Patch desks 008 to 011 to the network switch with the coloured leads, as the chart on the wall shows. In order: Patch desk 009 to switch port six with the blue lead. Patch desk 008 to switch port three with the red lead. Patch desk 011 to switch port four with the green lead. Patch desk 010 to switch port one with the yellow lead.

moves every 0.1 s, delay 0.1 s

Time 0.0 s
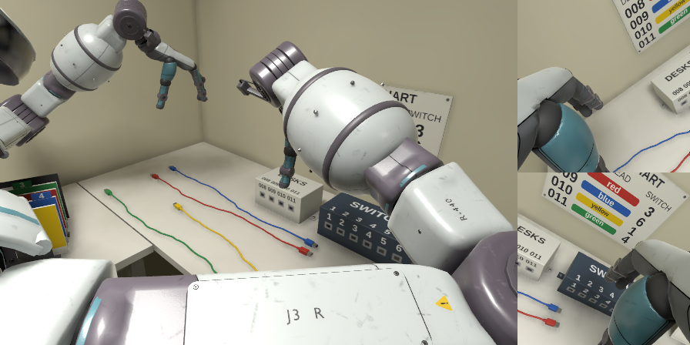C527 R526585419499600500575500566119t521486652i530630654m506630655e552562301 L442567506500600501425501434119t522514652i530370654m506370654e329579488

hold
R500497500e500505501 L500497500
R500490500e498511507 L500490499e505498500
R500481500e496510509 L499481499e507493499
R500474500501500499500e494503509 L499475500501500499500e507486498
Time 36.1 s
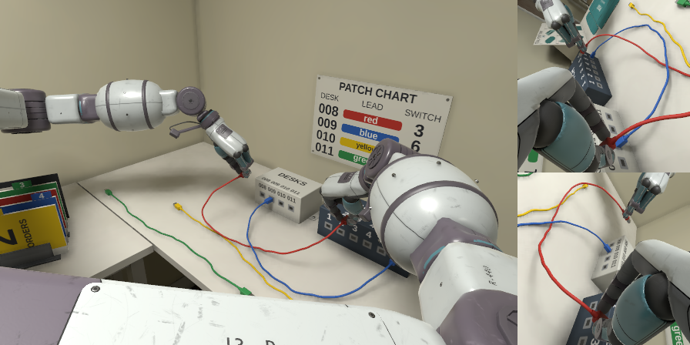C527 R554621427525591534428494569001t520543653i524572655m509556578e538564285 L490619487533590526430505571001t520457653i524428654m509444579e347573475

R502503501t503513496i502487495 L506504501500503500500
Rt502508498i501492497 Lt504486496i502513496
Rt502507499i501494498 Lt503491498i501508498
Ri501493498 Lt504493498i501506498
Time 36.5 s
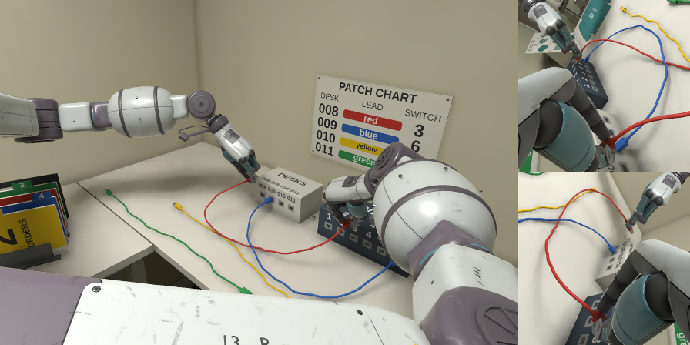C527 R554623428525590535425495566002t520542653i524572655m509556578e537565286 L493621487534591525433505574001t520457653i524427655m509444579e349575474

R500501500t502507498 L500501500
R500504500 L500505500500499500500t503492498
R500509500500501501500 L501510500500498500500e499500500
R500517501500502501500 L502518501499497499500
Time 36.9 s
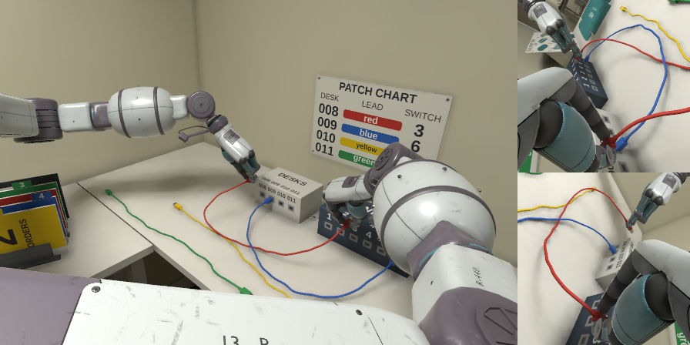C527 R554624428525590535425495566002t520542653i524572655m509556578e537566287 L493623488534591525432505573002t521458653i524427654m509444579e349575474

R501524502500503501500 L503524502499495498500
R502528503500503502500e495512504 L503529502499495499500
R502527503500503502500 L504527503499495499500t502491498i501508498
R503521504 L504522504t502492498i501507498
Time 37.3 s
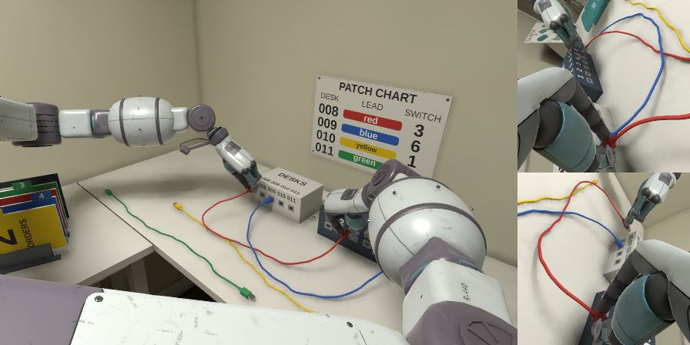C527 R555634428524591534428493569002t520542653i524572655m509556578e535571288 L494633488534591526428507569002t521458653i524427654m509444579e350580473

R503518504500501500500 L504518504500498499500
R504509504500501500500 L504511504
R502505503 L502506503t501492498
R501503501 L501502501
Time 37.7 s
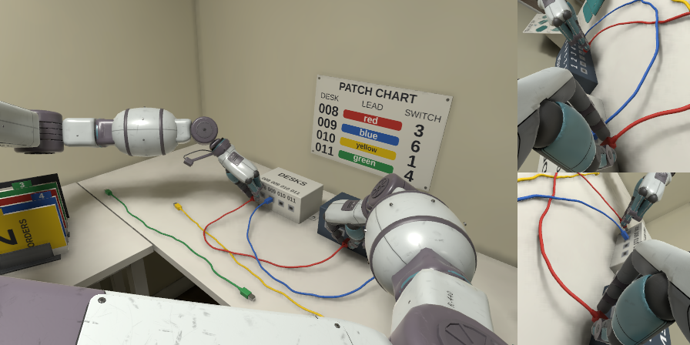C527 R556640430523591533430492571002t520542653i524572655m509556578e534574291 L496640490534590526426508566002t521458653i524427655m509444579e351583472

hold
L500500500
hold
hold
R500500501 L501500500500501501500
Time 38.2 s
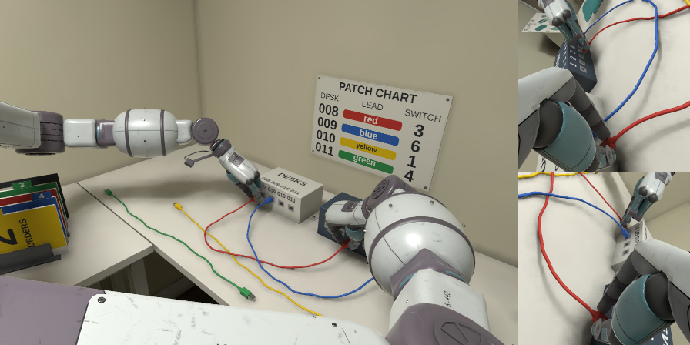C527 R557641430524591533430493571002t520542653i524572655m509556578e534574291 L496640490534590527426508566002t520458653i524427655m509444579e351583471

R501500502 L501500501
R502500503499499499500 L503500502501501502500
R503500503 L504500503502502502500
R504500504 L505499504
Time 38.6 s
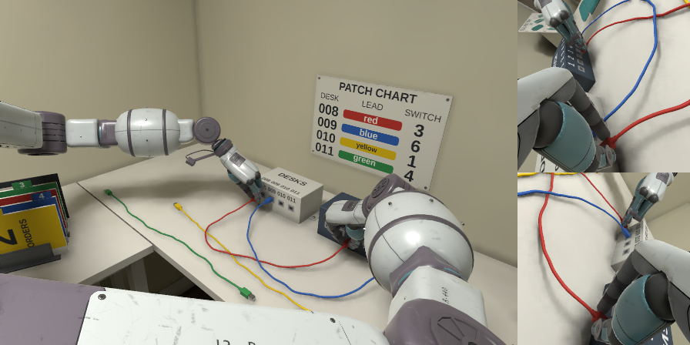C527 R557641431524591532429494570002t520542653i524572655m509556578e533574293 L497640491533591527427506568002t520458653i524427655m509444579e354583472

R504500505 L504500504
R503500505 L503500504
R503499503 L502499504t501491498i501508498
L502500503t501489497i501509497
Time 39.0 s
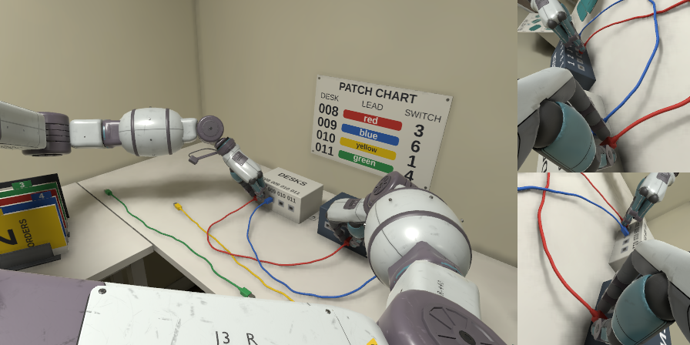C527 R558641433524592532429494570002t521542653i524572655m509556578e533574295 L498640492532591527428505569002t521457653i524427655m509444579e356584472

R502501501t500509497i501491497 Lt501488497i501511497
Rt500511497i502490497 Lt501487496i502513496
Rt500512497i502488496 Lt501485495i502514495
Rt501515496i503486495 Lt502483494i503516494
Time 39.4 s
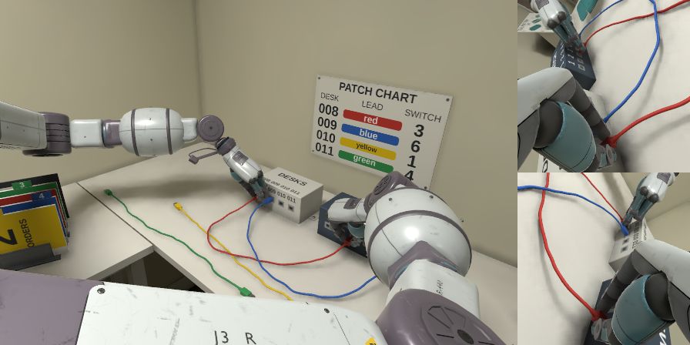C527 R559641433524591532429494570002t521542653i524572655m509556578e533574295 L498640492532591527427505569001t521457653i524427655m509444579e356584472

R503501502t501516495i502484494 L502501503t501484495
R504501503 L504501504
R504502504 L505501505i502515495
R504502504 L504501504
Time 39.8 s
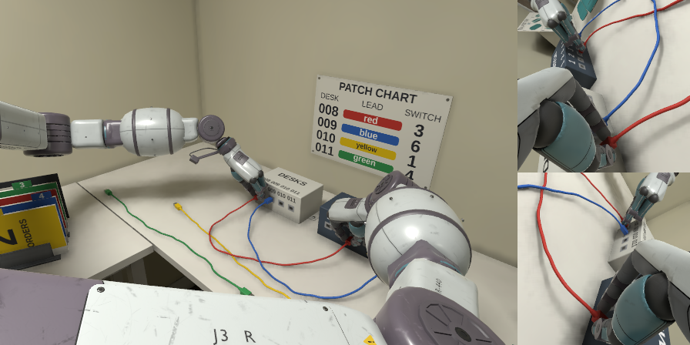C527 R559641433524592532429494570001t520542653i524572654m509556578e533574296 L499640493532591527427505569001t521457653i525428654m509444579e357584472

L503501504
R503502503
hold
hold
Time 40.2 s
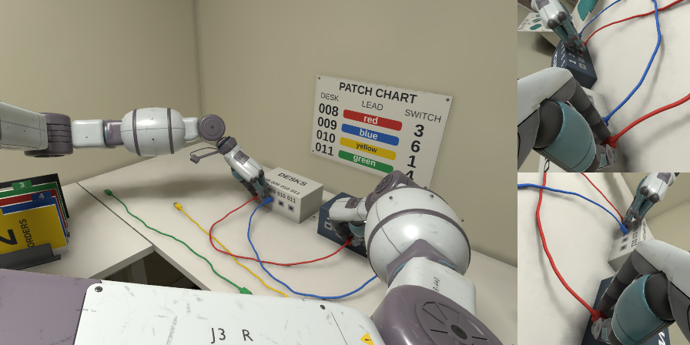C527 R560641433524592532429494570001t520542653i524571654m509556578e532574297 L499639493532591527428505569001t521457653i525428654m509444579e357584472

R505503505t501519493i503482493 L505502506t501480493i503519493
R508503508t503528490i505473489m500500501 L508503509t502472489i504527489
R509504510t502529489i505472488 L510503511t502471488i505528488
R510505511 L510504511500500500500t500470488
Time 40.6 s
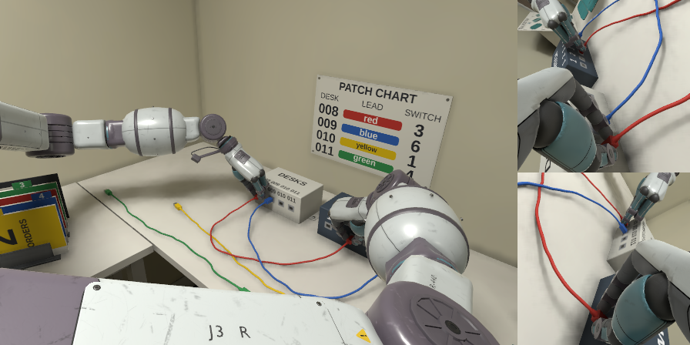C527 R561641435524592532429494570001t522542653i525571654m509556579e532575299 L500639494532591527427505569000t525457653i531429655m509444579e359585471

Rt503530489m500500499 L509505509t500470488
Re500497505 L507503507
R504504503 L503503503
R500504499 L500502500
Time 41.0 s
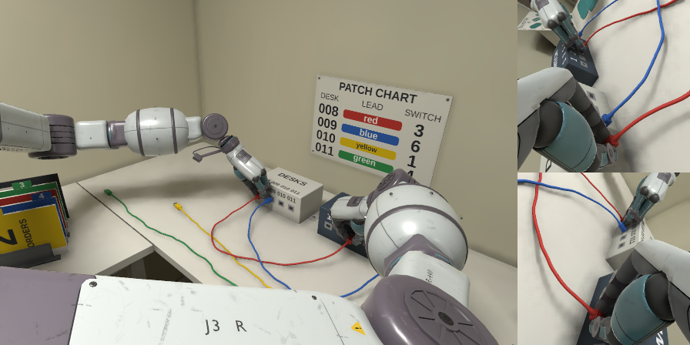C527 R561641435524592532429494570000t524543653i527571655m509556578e532574299 L500639494532591527428505569000t523456653i524428654m509444579e360585472

R500503499 L499502500
R500503500 L500502500
hold
hold
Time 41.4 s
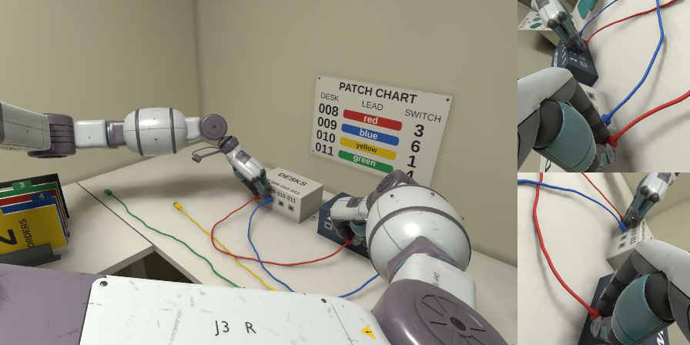C527 R561641435524591532429494570000t522543653i526572655m509556578e533574298 L500640494532591527427505569000t522456653i524428655m509444579e358585472

Rt502522492i502478491 Lt502477492i504522492
Rt501508498i501492498 Lt501492498i501508498
R501502501t500499500i501500500 L501501501t500501500i500500499
Ri501501500 Li500500499
Lt500501500i500500499
Rt500499500i500500499 Li500499500
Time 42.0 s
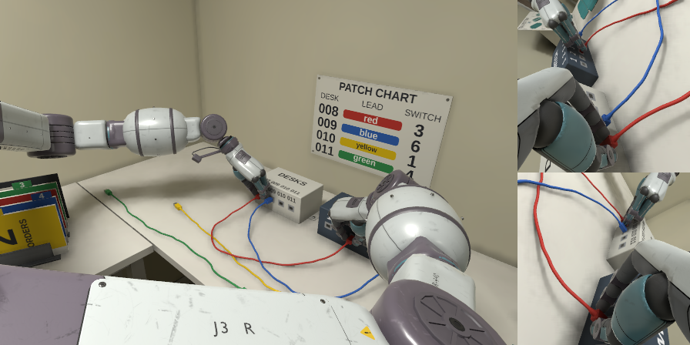C527 R561641435524591532429494570003t522541653i526574655m509556578e532574298 L500640494532591527427505569003t522458653i524426654m509444579e358585472

Rt500498500i500502500 Lt500502499i499498500
Rt501496500i500504500 Lt500503499i499497500
hold
Rt500499500i499502500m500499505 Lt500502500m500500502
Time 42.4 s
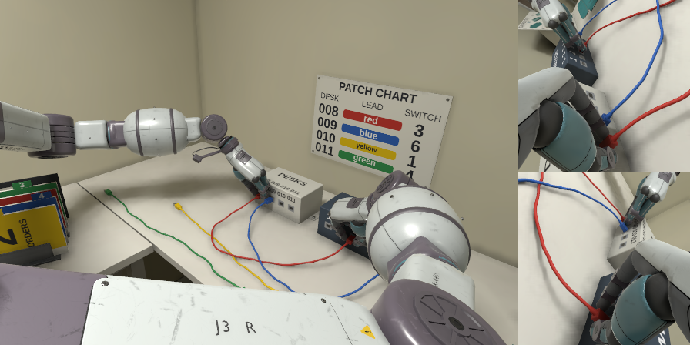C527 R561641435524591532429494570006t522539653i526576655m509556578e532574298 L500640494532591527428505569006t522460653i524424654m509444579e358585472

Rt499500500i498501500m500499507 Lt500501501m500502508
R500499499m500500507 L499499500m500501505
R499496499m500500508 L498496499m500501508
R498492497m500500503 L495491498500499500500m500499505
